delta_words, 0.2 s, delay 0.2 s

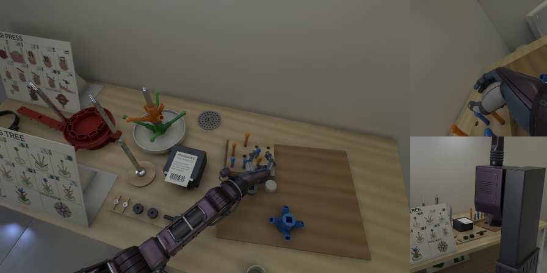R 141 611 344, 24 14 96, 97 0 -24, 26, tips 13 20 104, 20 58 105, 5 58 105, -8 34 55, -18 33 50. Base. Camera 747, -4 83 56, 100 5 0

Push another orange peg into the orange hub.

R right 2 down 40 tipaway 0 open 1t500500500l500499499 B500500500
